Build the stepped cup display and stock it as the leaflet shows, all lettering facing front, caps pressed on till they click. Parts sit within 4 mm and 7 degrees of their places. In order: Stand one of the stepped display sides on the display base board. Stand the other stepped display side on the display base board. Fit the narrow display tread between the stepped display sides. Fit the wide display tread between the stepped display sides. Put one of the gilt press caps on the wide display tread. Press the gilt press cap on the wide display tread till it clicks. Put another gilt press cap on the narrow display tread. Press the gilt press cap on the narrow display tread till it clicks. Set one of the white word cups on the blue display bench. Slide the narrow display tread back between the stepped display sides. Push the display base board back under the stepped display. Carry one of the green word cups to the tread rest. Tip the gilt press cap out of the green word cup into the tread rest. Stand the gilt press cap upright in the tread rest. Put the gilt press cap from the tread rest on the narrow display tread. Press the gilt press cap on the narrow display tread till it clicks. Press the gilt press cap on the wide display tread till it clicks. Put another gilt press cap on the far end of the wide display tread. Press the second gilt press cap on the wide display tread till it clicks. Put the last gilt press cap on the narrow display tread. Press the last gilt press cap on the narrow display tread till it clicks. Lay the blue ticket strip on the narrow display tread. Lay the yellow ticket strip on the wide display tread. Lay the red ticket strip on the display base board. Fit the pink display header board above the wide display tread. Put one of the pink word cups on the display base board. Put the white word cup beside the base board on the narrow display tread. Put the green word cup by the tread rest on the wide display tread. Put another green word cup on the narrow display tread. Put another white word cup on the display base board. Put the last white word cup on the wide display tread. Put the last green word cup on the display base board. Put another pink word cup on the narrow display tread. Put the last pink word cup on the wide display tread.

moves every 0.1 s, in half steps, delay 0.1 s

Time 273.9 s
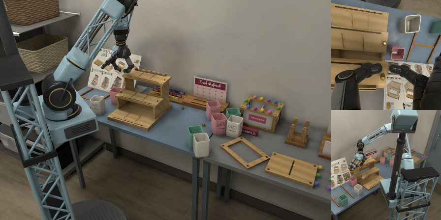C531 R428688683494600504410493543016t500479658i530625657m500518660r470625657e455560584

R530468556498510500500
R522492539
R511514519
R505526505
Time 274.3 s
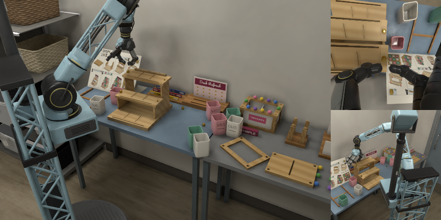C531 R434683694493600503412493547016t500479658i530625657m500518660r470625657e456563590

R500526500
R500518500
R500508500
hold
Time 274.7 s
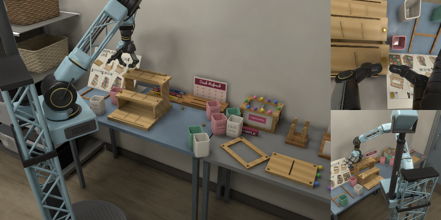C531 R434687694493600503412493547016t500479658i530625657m500518660r470625657e457565591

R500500498
R500500498500502500500
hold
Rt500503500m500499500
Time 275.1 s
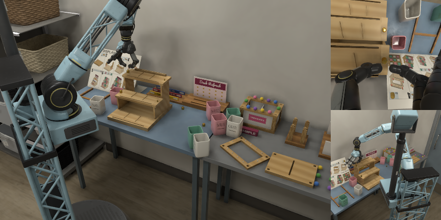C531 R434687694494600503413493548016t500479658i530625657m500518660r470625657e457565591

R502504498t500506500m500495500
R502510498500500498500t500506500
R502514498t500505500m500495500
R500514500t500504500m500494500
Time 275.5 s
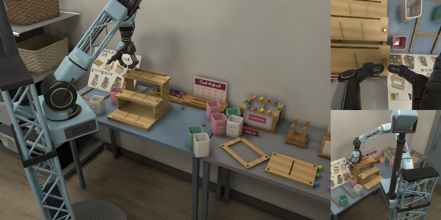C531 R434689694494600503413494548007t500484658i530625657m500514660r470625657e457565592

R500516500t500503500m500495500
R500520500t500504500m500494500
R498520500t500504499
R500518498t500500499m500498499e509510505
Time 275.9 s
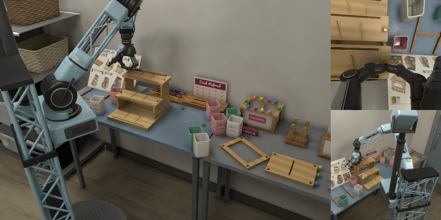C531 R434692694494600503413493548000t500488658i530625657m500509660r470625657e457566593

R502518498t500504497i500497503m500491495r500497503
Rt500510494i500493506m500483489r500493506
Rt500514492i500493506m500477485r500493506
Ri500492506m500478487r500492506
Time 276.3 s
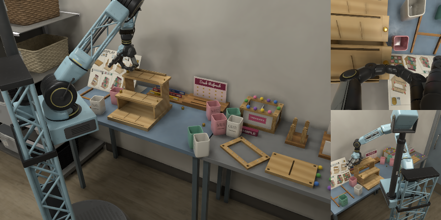C531 R434693694495600503413494548000t500490655i530619662m500507657r470619662e458567593

Rt500512494i500492506r500492506
Ri500493505m500479488r500493505
R498508500t500509496i500497502m500483491r500497502
R500504500t500499500i500506496m500497498r500505496
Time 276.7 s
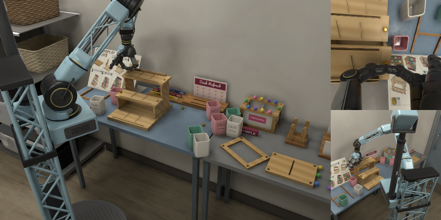C531 R434693694495600503413494548000t500490655i530612667m500506657r470612667e458567593

R500502498t500490503i500512491m500510502r500512491
Rt500488503i500511491m500514503r500512490
Rm500512503
Rt500490504i500504496r500502498
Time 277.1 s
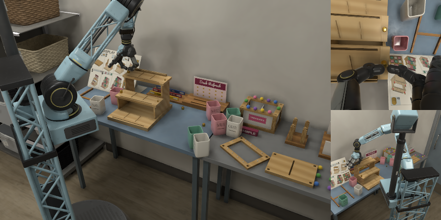C531 R434693694494600503412494548009t500484655i530621660m500516659r470622659e458567593

Rt500491504i500504496
Rt500491504r500503497
Rt500496504i500503497m500499500r500504496
R502506500t500503503m500496500
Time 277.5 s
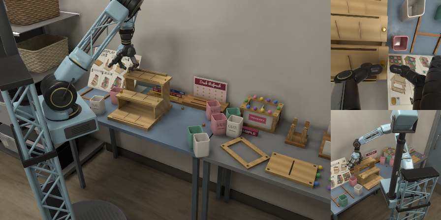C531 R434693694495600503412494548017t500479655i530621660m500520660r470621661e458567593

R502508500m500495500
R500512500m500495500
R500514500t500501502m500495500
R500516500t500500503m500499500
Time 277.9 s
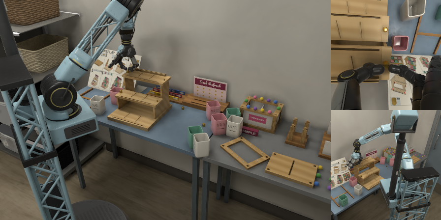C531 R434693694495600503413494548008t500484655i530620661m500516660r470620661e458567594

R502520500
Rt500500503m500499500
Rt500500503m500500501
Rm500500501
R500518500
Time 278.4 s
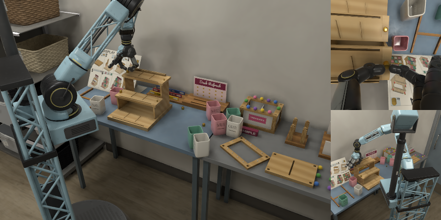C531 R434694694495600504413493548008t500486654i530620661m500518660r470620661e458567594

Rt500498505
Rt500494505m500498499
R500512500t500497503i500502498m500492496r500502498
R500508500t500499502i500498502m500487493r500498502
R500502500t500499503i500494505m500489495r500494505
R500498500t500498503i500493506m500492496r500493505
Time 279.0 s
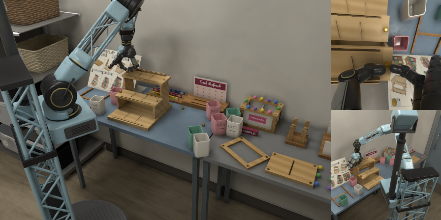C531 R434694694494600503413494548008t500487652i530619662m500519660r470619662e458567594

R500494500t500498503i500492506m500494497r500492505
R500492500t500498503m500496498r500495504
R500492500t500499502i500496502r500493504
R500494500t500500502i500499500
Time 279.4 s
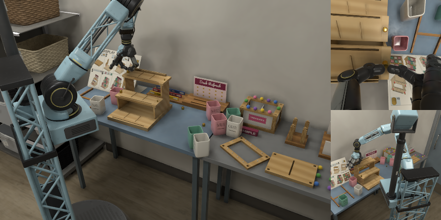C531 R434693694494600503413494548004t500485655i530611668m500513658r470610668e458567593

Rt500498502i500506495m500503502r500504497
Rt500500501i500516487m500500502r500519486
Rt500501500i500513490m500499501r500516488
Rt500500501i500509492m500501501r500511491
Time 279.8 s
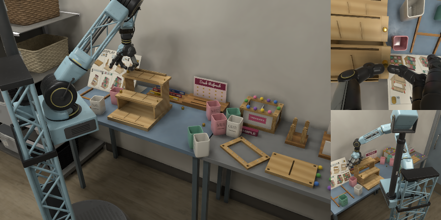C531 R434692694494600503413494548006t500484657i530615665m500514659r470613666e458566593

Ri500504497m500501501
Rt500501499i500499501m500498499r500501500
Rt500501500i500501499m500498500r500502499
R502500500t500502499i500498502m500497499r500499501
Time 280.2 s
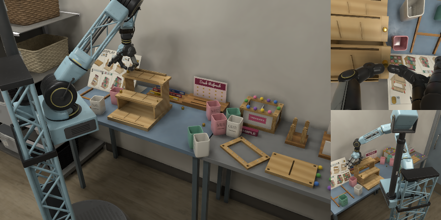C531 R434692694494600503413494548005t500485657i530623658m500513659r470624658e458566593

Ri500495505r500497503
Rt500500501i500501499m500500501r500501499
Rm500501501
hold
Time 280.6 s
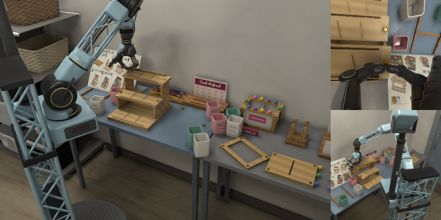C531 R435692694494600503413494548002t500486657i530621660m500512659r470622659e458566593

R500494498500502500500t500497500m500503500r500503497
R500482498t500494500m500506500
R502468500500508500500t500491500m500509500
R506458499502518500500t500489500m500511500r500504496
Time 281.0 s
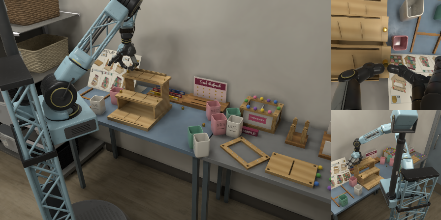C531 R435690694494600503413494549010t500482658i530624657m500516660r470622659e456564592

R512454496502528500500t500489500m500510500
R521450491500534500500m500507500
R531450490500538500500e480470472
R537454489502538498500e480472471
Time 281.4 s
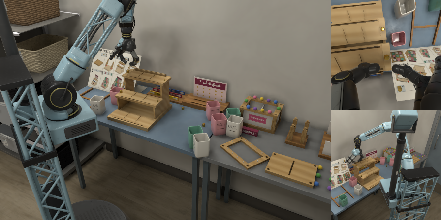C531 R438680693496600505426493566032t500472658i530624657m500527660r470622659e451557586

R543458488502538498500
R544460486500538500500
R548464485500538500500
R550468485500538498500
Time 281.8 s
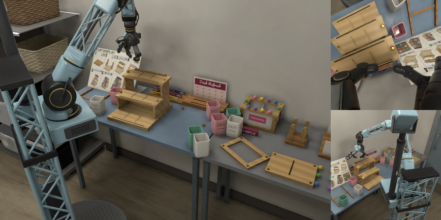C531 R446672691498600507444493583034t500470658i530624657m500527660r470622659e448553582

R550470485500538498500
R550472485500538498500
R552472485500538498500
R552474483500538498500
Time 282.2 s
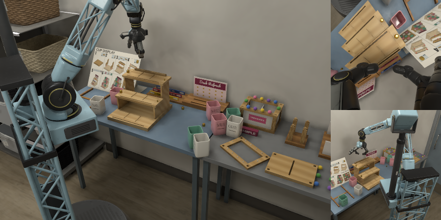C531 R456665687501600507469493595034t500470658i530624657m500527660r470622659e444549578

R552476485500538498500
R554478484500538498500
R554478484500538498500
R552478483500538498500
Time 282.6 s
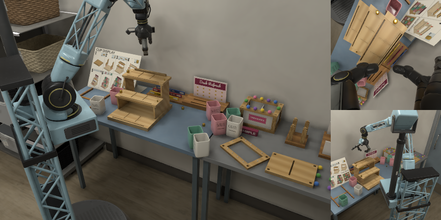C531 R469660684504600507501493600034t500470658i530624657m500527660r470622659e441546576

R554478482500538498500e497496496
R554482484500540498500e502500498
R556484484500540498500
R556484484498538498500
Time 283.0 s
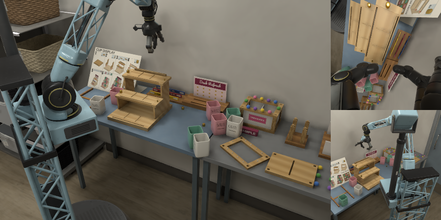C531 R480655680507600505529493595034t500470658i530624657m500527660r470622659e441546575

R556486482497538496500
R558492482497538496500
R558494484500538498500
R558498484500538498500
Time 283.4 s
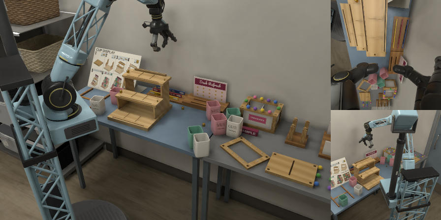C531 R491653677509600502552494585034t500470658i530624657m500527660r470622659e441546576

R558504482500538498500
R554510484498538498500
R554518484498538498500
R552526485498538498500
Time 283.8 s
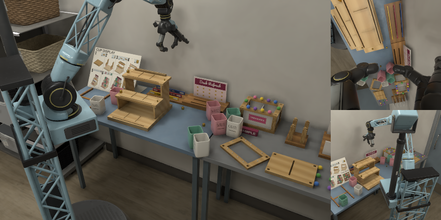C531 R503654674510600499574494567034t500470658i530624657m500527660r470622659e444549579

R548534485498538498500
R543540488500538498500e525524517
R537546491499538496500e525524517
R531550490498538498500e521524521
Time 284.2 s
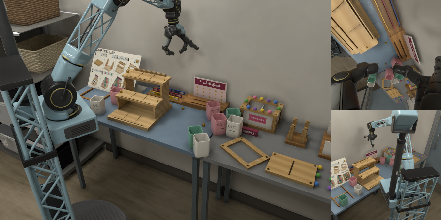C531 R513660671509599495590494544034t500470658i530624657m500527660r470622659e448554583

R525554492498538498500e518524526
R520558495498538498500
R516558496498538498500
R512558496500538498500
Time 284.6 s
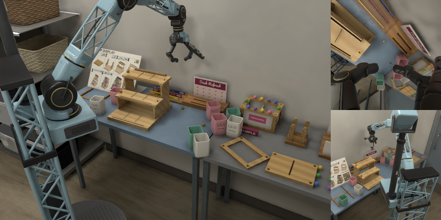C531 R519672669508599491598494517034t500470658i530624657m500527660r470622659e453559588

R508560497500536498500
R506560497498538500500
R504560499498538500500
R502562500498538500500
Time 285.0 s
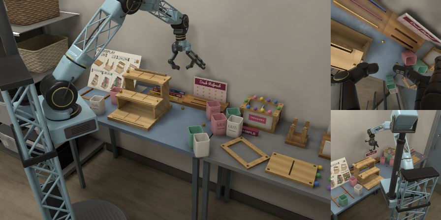C531 R521684668505599488599494489034t500470658i530624657m500527660r470622659e456565594

R502560498500538498500
R502560500500538500500
R500560500498538500500e517534520
R500562500498538500500
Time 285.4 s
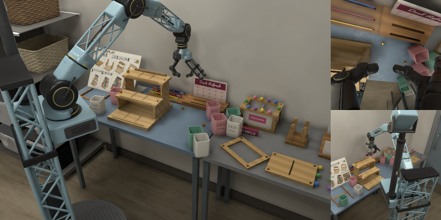C531 R521697668501599486592493461034t500470658i530624657m500527660r470622659e459572600

R500558500500534500500
R500546500500528500500
R500542500500522500500
R500552500
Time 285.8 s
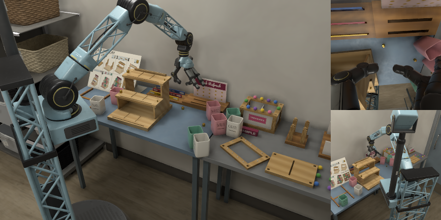C531 R521709669497599485579493440034t500470658i530624657m500527660r470622659e462579604

R500572498
R500592498500500500500
R500602500e525558521
R498592500e523554517
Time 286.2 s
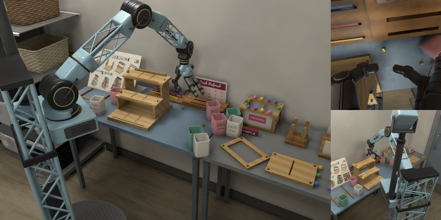C531 R522723668496599485576493436034t500470658i530624657m500527660r470622659e465587608

R498574498e516542514
R498552500e510530513
R500540500e507522509
R502524500e505514505
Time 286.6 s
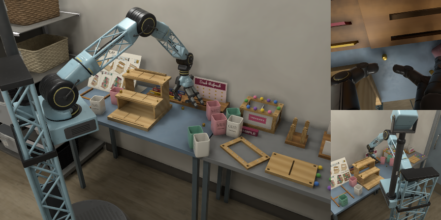C531 R521740668495599485576493436034t500470658i530624657m500527660r470622659e469597612

R500514498e502508502
hold
hold
hold
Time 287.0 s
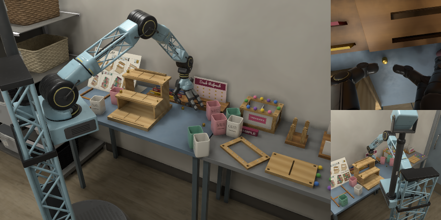C531 R521744668496599485576493436034t500470658i530624657m500527660r470622659e470599612

hold
R498514498t500503500m500498500r500503497
R495530495500500498500t500504499i500499501m500497499r500502498
R495538495t500502500i500501500m500499500r500503497
R495536497t500501500i500500501m500499500r500503497
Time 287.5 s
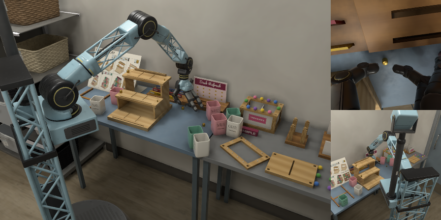C531 R521746668496599485576493436031t500472658i530624657m500526660r470622660e470600613

R498530498t500502500i500497503m500496499r500501499
R500522500t500504498i500493506m500493497r500497503
R500512500t500499500i500501499m500500501r500505496
Rt500498501m500503501r500505496
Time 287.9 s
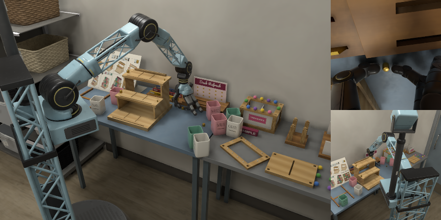C531 R521752668497599485576493436023t500475656i530619662m500521658r470619662e470604615

Rt500497503i500505496m500504502r500505495
Rt500497503i500504496
Rt500499502i500502498m500498500
R500502500t500503502m500495500
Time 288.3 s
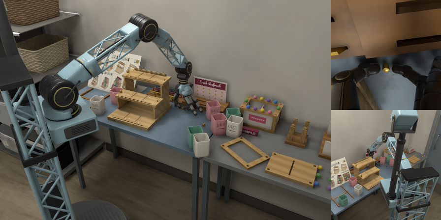C531 R521753668497599485576493436027t500475656i530623658m500525660r470620661e471604615

R502498500t500504502
Rm500495500
R502500498t500503501m500495500
Rt500503500m500495500
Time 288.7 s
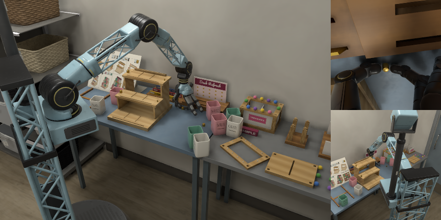C531 R521752668497599485576493436019t500478658i530624657m500520660r470619662e470604615

Rt500503500m500495500
R500498500t500499499m500499499
R500490500t500500499i500495504m500497498r500502498
R500474500i500493506r500499501
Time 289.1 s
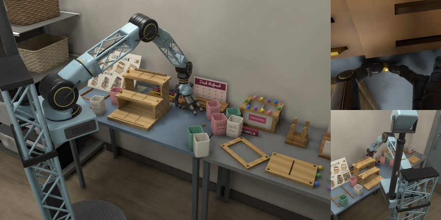C531 R521752668497599485576493436014t500479658i530624657m500517661r470619662e470604615

R500450500t500503499i500493506m500496498r500498502
R500428500i500492506r500498502e491456481
R500410500i500492506r500497502
R502400500i500493505
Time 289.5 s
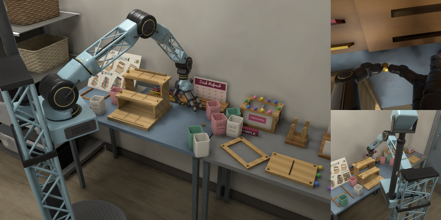C531 R521743668497599485576493436014t500479657i530617664m500516660r470617664e469597612

R500414500i500493504
R500432500
R500436502i500496502
R499422506
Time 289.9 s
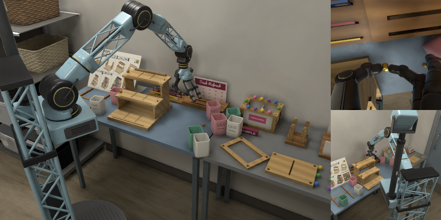C531 R521725668497599485576493436013t500479657i530607669m500516660r470610669e465586608

R492406513498498502500e481460482
R485400520
R472404528500498502500
R455412528500498500500
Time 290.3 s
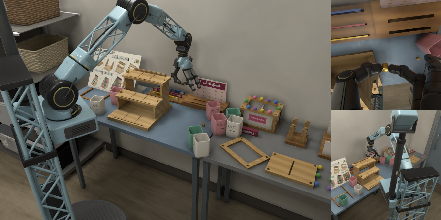C531 R519707670497599485577493436013t500479657i530606670m500516660r470610669e460577605

R436422505
R425434472498498500500
R422446450500498502500
R424458446500498502500e454434448
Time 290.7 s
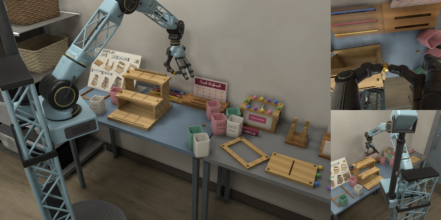C531 R505689670498599485578492438013t500479657i530606670m500516660r470610669e446560599

R441482456
R461504469
R482522486
R495528497
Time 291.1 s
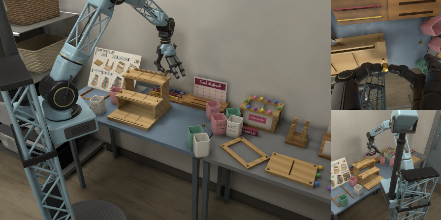C531 R494686661497599485578493438013t500479657i530606670m500516660r470610669e442554593

R500524498498500502500
R500516500
R500508500
R500506500
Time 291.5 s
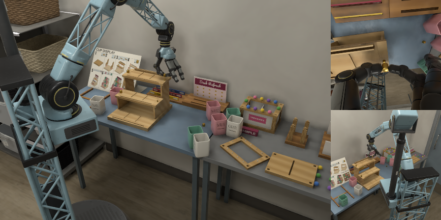C531 R494690661496599485578493438013t500479657i530606670m500516660r470610669e443556595

hold
hold
hold
R497510496
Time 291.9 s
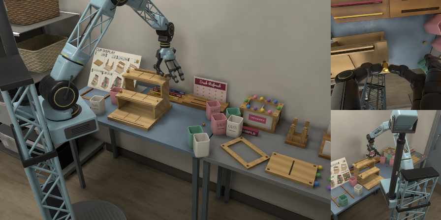C531 R494691661496599485578493438013t500479657i530606670m500516660r470610669e443556595

R493518493
R493518495
R498512498
R502510500
